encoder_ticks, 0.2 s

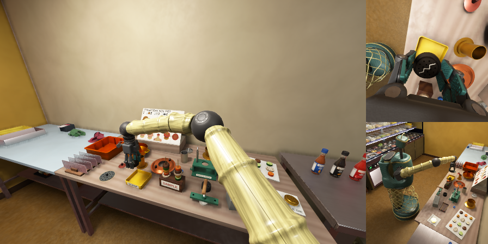R joints 113 -7 60 63 -54 -75 -10, 821 253 956, 1 -1 -100, 93 -36 1, 60. Torso joints 561. Base. Camera 144 -7 1452, 94 -8 -32, -8 -100 0
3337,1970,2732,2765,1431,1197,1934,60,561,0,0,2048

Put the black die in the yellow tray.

3309,1965,2712,2774,1417,1231,1966,54,561,0,0,2048
